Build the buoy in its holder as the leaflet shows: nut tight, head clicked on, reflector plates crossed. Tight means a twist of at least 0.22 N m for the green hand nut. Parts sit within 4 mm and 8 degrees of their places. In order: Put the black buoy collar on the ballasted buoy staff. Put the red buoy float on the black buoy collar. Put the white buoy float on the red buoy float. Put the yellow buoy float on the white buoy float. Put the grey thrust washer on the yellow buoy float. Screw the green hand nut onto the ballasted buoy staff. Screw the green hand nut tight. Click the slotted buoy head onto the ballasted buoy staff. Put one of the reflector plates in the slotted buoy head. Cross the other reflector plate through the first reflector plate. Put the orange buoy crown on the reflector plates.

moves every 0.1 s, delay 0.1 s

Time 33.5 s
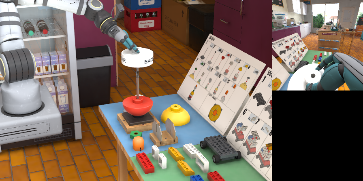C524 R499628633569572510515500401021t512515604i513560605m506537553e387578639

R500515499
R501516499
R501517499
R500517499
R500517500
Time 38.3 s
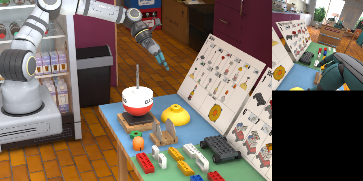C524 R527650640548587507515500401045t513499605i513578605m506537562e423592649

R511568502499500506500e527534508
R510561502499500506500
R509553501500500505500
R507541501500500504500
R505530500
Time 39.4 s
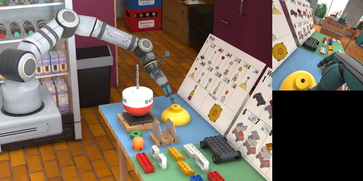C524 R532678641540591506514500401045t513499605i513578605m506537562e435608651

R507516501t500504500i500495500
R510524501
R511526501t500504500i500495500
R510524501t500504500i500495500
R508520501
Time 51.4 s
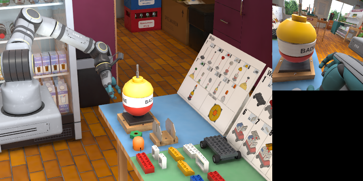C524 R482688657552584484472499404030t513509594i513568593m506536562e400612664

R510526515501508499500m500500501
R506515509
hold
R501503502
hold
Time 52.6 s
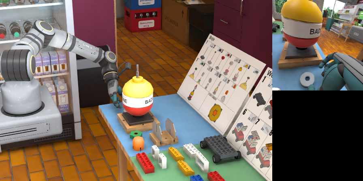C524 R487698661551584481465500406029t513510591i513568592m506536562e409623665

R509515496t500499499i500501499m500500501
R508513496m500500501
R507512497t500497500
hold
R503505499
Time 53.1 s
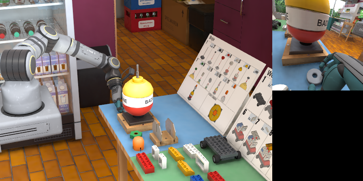C524 R490704659552583481465500406030t513510591i513569591m505536562e412627665

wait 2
Rt500502499i500497500
Rt500504499i500495500
hold
Rt500505500i500495500
Ri501495500
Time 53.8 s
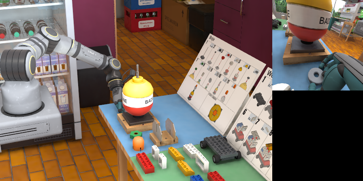C524 R491704659552584482465501406024t513513590i513565591m506536562e412627665

Ri501495500
Rt500498500i500500501
Rt500500499i500498500
Rt500503499i500496498m500500498
Rt501505499i501495498m500500497
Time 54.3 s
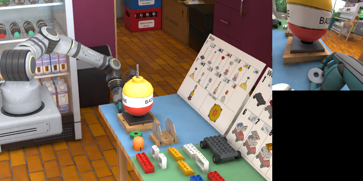C524 R491704659552584481465501406021t513514590i514561591m506536561e412627665

Ri501495499
Rt500503500i500496500m500500497
Rt500501500i500498500m500500497
hold
R501501499m500501499
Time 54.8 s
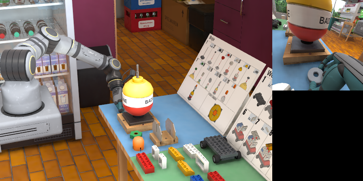C524 R491704659552583481465501406020t514515591i514561591m506536557e412628665

hold
hold
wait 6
R500490500
R500479499e497484500
R497468498500499500500e490476500
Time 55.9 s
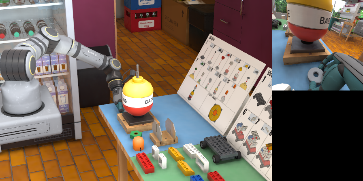C524 R491703659552584481465501406021t514515591i514561592m506537557e412626665

R494462495500497500500e484469499
R487455490499494500500e472462497
R481448486500491500500e462454493
R476443482499489500500t499501499i501497499e455449487
R474441480500488500500t499502499i501496499
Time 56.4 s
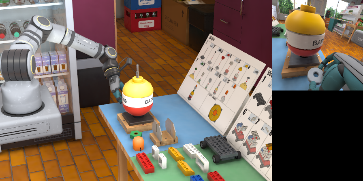C524 R487686656553583485472501404021t514515591i514561592m506537557e401610663

R476440478499487500500t499503499m500500499
R481438478499487500500i500495499m500500498
R491438478499487500500t500503499
R503438478499486500500t500504499i501494498m500500498e480458467
R518441479499486500500m500500498e494463470
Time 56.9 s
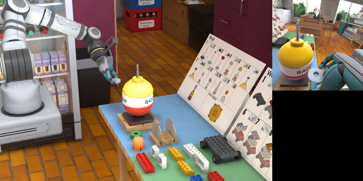C524 R479661649555583495490501400020t513516591i514561592m506537555e385591652

R530444481500486500500
R540448483500487500500
R545452483500487500500
R543468479499489499500
R537485475499492499500
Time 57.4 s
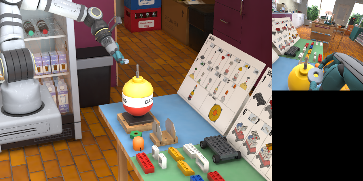C524 R492640642554584506509501400020t513516591i514561591m506537553e390581643

R527502475500495499500
R517511479
R509511487
Rt500502499i500496499
R501503497t500501499i500498500m500500501
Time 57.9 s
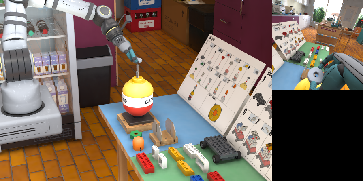C524 R501641634554583509515501401020t513516591i514561591m506537553e395580643

Rm500500502
Rm500500503
hold
R501502500500500499500
R501505500500500498500
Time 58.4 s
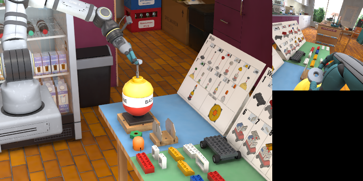C524 R501641634555583509515501401021t513516590i514562592m506537556e395580643

R501509500
R501513500
R500515500
R500516500
R500515500
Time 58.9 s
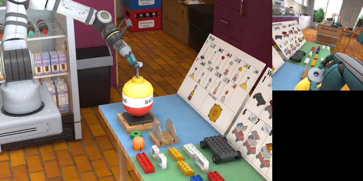C524 R501645634556582509515500401021t513516590i514562592m506537556e395582646

R500516500
R500515500
R500515499e504504504
R500514499e504503503
R501513499e504503503
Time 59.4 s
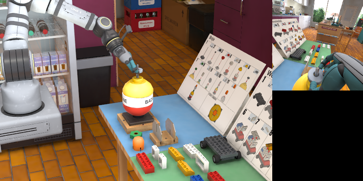C524 R501651634556582509515500401021t513516590i514562592m506537556e397584648

R501512500e503504504
R500511500e502504504
R500509500e501504503
Re501502502
hold
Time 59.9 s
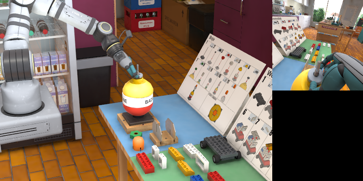C524 R501655634556582509515500401021t513516590i514562592m506537556e398586649

hold
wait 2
Rt500500501i500498501m500500501
Rt501496506i499504507m500499502
Rt500489512i498515512m500499503
Rt500481512i498522510m500500504
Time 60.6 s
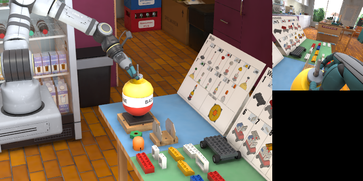C524 R501655634556582509515500401024t513514594i513564597m506537557e398585649

Rt499479507i500519505m500500504
Rt501484502
Rt500491499
Ri501503499
hold
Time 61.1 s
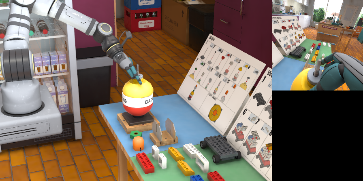C524 R501655634556582509515500401058t514490603i512586604m506536562e398586649

hold
Ri500501500
hold
hold
hold
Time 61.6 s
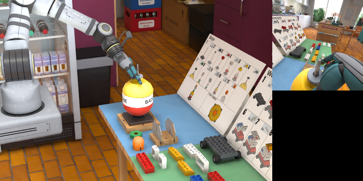C524 R501655634556582509515500401060t513489603i513589604m506536562e398586649

R497495499t500511502i500495502
R492489498i500490502
R486480495500498500500i500489501
R482475491499495500500t500506500i500490500
R485477487498486501500t500504500i500497500
R489483483497476503500t500504500i500497500
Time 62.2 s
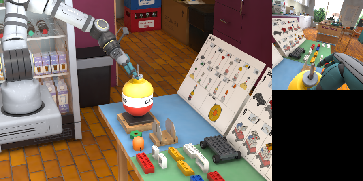C524 R497649632556582510518500402042t513501605i513576605m506536562e391581643

R493490480497469505500t500504500i500496500
R495495477497465506500t500502500i500499500
R497498477497464505500t500503500i500499500
R498501477497464505500t499500500i500501500
R498505477497465504500
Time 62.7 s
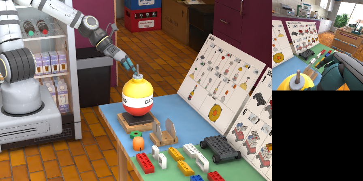C524 R494645625542586528557499418037t513505605i513574606m506536562e387569624

R499509477498468504500t500499500
R502523475499471502500
R505540471501474500500
R508557467502476499500
R508566467504477498500
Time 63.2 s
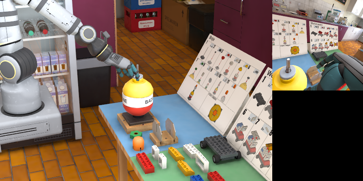C524 R494652616524588542586500449038t513505605i513574606m506536562e400564603

R508569467504477498500e584514470
R508568468505478498500
R507564471505479499500
R506558474504482499500
R504548479504485499500
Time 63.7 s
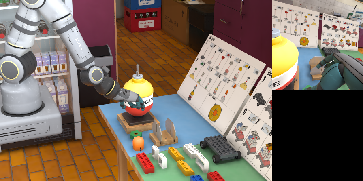C524 R497678604511585552598500478038t513505605i513574606m506536562e432573591

R503536484503489499500
R502524489502493499500
hold
hold
hold
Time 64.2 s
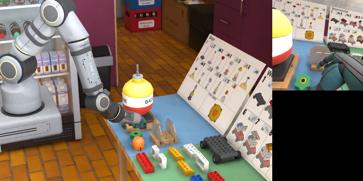C524 R497690599506583556600500491038t513505605i513574606m506536562e441581584

hold
R502508505t500503500i500497500
R502515509
R503519512t500507500i500493500m500500498
R502519512500499500500t500499500i499500500m500500501
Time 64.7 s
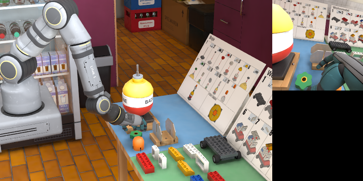C524 R498693601506583556600500491033t513508605i513571606m506536562e444583584

R501517512t500504500i500496500m499500500
R501516511t500498500i500502500m500500501
R501514509t500499500
R501512507
R501508505
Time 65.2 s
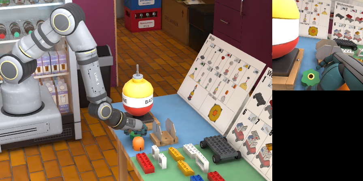C524 R498699605505583556600500492032t513508605i513570606m505536562e448587585

R500505503
R500502502
hold
hold
hold
Rt500505500i500496500
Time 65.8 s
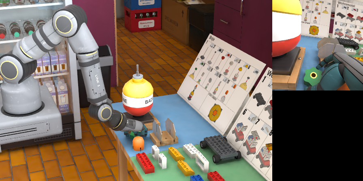C524 R498700606505583556600500492033t513508605i513571606m506536562e449588585

hold
Ri500496500
Rt500504500i500495500
Rt500504500i500495500
Rt500504500i500495500
Rt500502500
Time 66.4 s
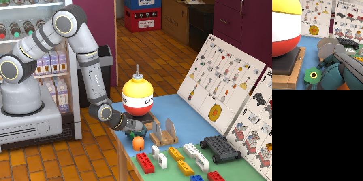C524 R499700606505583556600500491024t513513605i513564606m506536562e449588585

Rt500508499i501491499m500500499
Rt501514497i502485497m500500497
Rt501517496i502484496
Rt501518496i502482495m500500497
Rm500500497
Ri501483496
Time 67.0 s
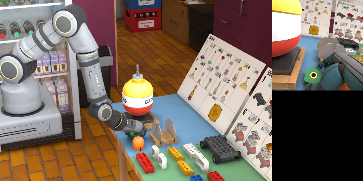C524 R498700606505583556600500491022t513515604i513562605m506537559e449588585

Rm500500497
hold
hold
R500489500m500500498
R501478500500501500500
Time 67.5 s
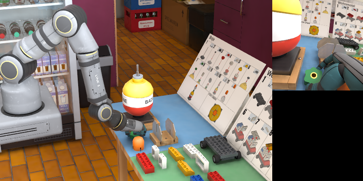C524 R498700606505583556600500491022t513515604i512562605m506537555e449588585

R506465501500503500500
R512459503500506501500
R521451505500511500500m500501499
R529446507500515500500
R535442509500518500500
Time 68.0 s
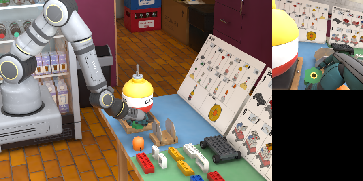C524 R503686607509583555599500484022t513515604i512562605m506537553e438577590

R538440510500520500500
R539439510500521500500
R539438510500521500500
R538438511500521500500
R535438512500521500500
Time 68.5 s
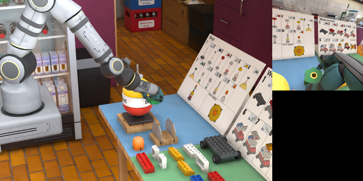C524 R518662610523583551591500458022t513515604i512562605m506538553e426569596

R523440515500523500500
R510442518500524500500
R489448522500525500500
R468456523500525499500
R450466524500525499500
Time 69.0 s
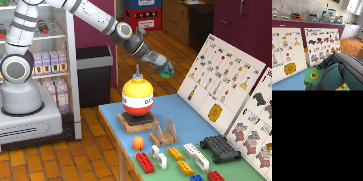C524 R524639617537583541573501432022t513515604i512562605m506538553e415565604

R439474524499523499500
R441486527499520499500
R449500530499516500500
R465512531499511500500
R481519527
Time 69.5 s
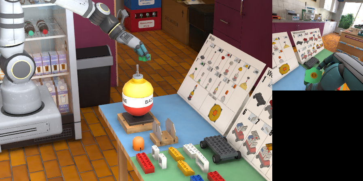C524 R503632627549582529551500414022t513515604i512562605m506538553e402564601

R493518520
hold
R500506505
hold
hold
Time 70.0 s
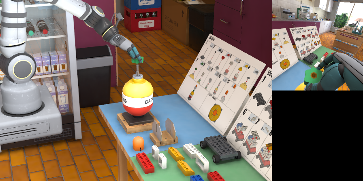C524 R500637633550583526548500412022t513515604i512562605m506538553e405564604

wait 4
R501501499
hold
hold
hold
R500501500
R499503500
R499507501501500500500
R499511501
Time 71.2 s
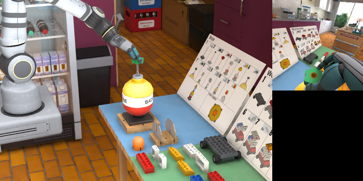C524 R500638633549583527548500412022t513515604i512562605m506538553e405564604

R499514500
R500514500
R500514500
R500513500
R500512500
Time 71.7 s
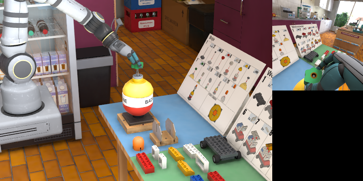C524 R500643634549583527548500412022t513515604i512562605m506538553e407564605

R500511499
R501511499
R501511499
R501510500
R500507500
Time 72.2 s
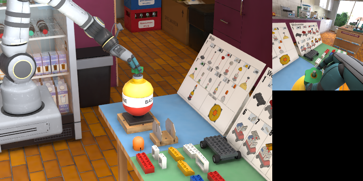C524 R500647633549583527548500412022t513515604i512562605m506538553e409565606

hold
hold
hold
R500500501498500503500t501513498i502487498
R501499501496500506500t500505500i501495500
